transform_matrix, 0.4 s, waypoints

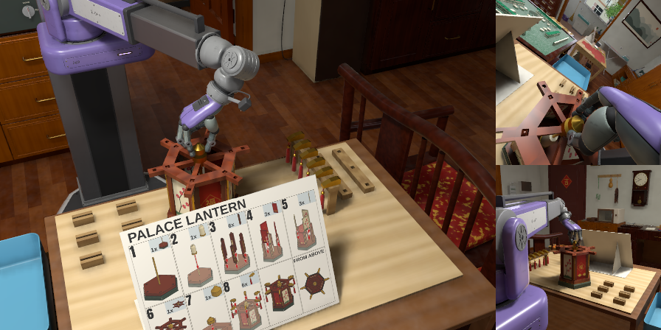R 713 177 1035, 1 0 -100, -9 -100 0, 23, tips 15 28 122, 23 66 123, 6 66 123, -8 28 65, -17 31 57. Base. Camera 1679 -77 1803, -72 28 -64, 37 93 -1
matrix: 0.996 -0.094 0.014 0.713 -0.094 -0.996 0.000 0.177 0.014 -0.001 -1.000 1.035; gripper: 0.023; thumb: 0.015 0.028 0.122; index: 0.023 0.066 0.123; middle: 0.006 0.066 0.123; ring: -0.008 0.028 0.065; little: -0.017 0.031 0.057
base: 0.000 0.000 0.000

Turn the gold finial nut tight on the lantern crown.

matrix: 0.966 -0.258 0.000 0.713 -0.258 -0.966 -0.002 0.176 0.001 0.002 -1.000 1.036; gripper: 0.008; thumb: 0.016 0.039 0.119; index: 0.023 0.062 0.122; middle: 0.006 0.059 0.121; ring: -0.008 0.028 0.064; little: -0.016 0.031 0.057
